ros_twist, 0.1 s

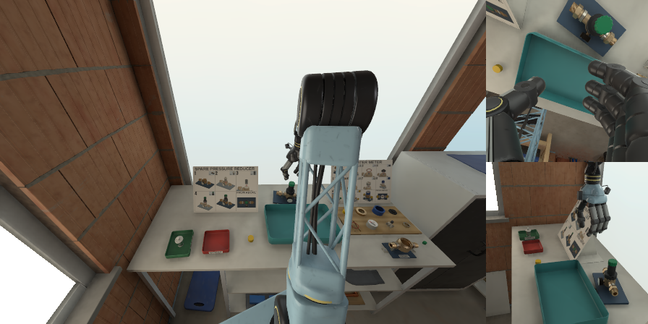R 591 -349 304, 1 1 -100, 0 -100 -1, 58, tips 0 -44 175, 30 37 178, 0 37 178, -30 37 178. Camera 23 171 858, 78 -30 -55, -36 -93 0

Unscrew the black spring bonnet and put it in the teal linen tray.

twist: {linear: {x: 0.074, y: -0.063, z: 0.044}, angular: {x: 0.00, y: -0.01, z: -1.42}}
gripper: {position: 0.046}
thumb: {thumb_x: 0.000, thumb_y: 0.086, thumb_z: -0.021}
index: {index_x: 0.000, index_y: -0.045, index_z: -0.017}
middle: {middle_x: 0.000, middle_y: -0.045, middle_z: -0.017}
ring: {ring_x: 0.000, ring_y: -0.045, ring_z: -0.017}
